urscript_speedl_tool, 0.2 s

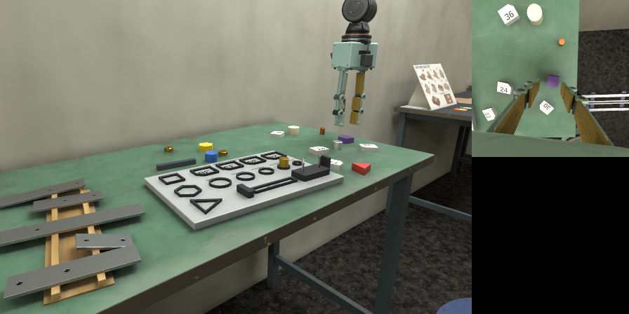R 375 216 1096, -2 100 -2, 88 2 48, 60. Base. Camera 1153, 0 31 95, 100 0 0

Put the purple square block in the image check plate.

speedl(in_tool([0.011, 0.034, 0.053, 0.00, 0.00, 0.03]), a=5)
rq_move(168)
set_base([0.000, 0.000, 0.00])
